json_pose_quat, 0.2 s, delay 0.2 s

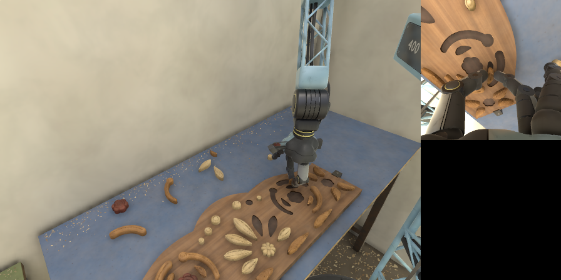R 284 -245 67, 1 -2 -100, 31 -95 2, 11, tips 0 -18 176, 30 113 166, 0 16 178, -30 112 167. Base. Camera 404 424 661, 19 -80 -56, -98 -21 -4
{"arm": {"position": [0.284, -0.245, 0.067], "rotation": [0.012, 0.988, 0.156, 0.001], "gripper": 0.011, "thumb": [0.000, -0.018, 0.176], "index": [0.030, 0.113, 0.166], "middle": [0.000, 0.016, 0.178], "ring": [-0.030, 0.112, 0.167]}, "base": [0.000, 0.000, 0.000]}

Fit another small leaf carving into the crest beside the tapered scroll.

{"arm": {"position": [0.289, -0.243, 0.053], "rotation": [0.012, 0.988, 0.155, 0.001], "gripper": 0.000, "thumb": [0.000, -0.015, 0.175], "middle": [0.000, 0.011, 0.177]}}
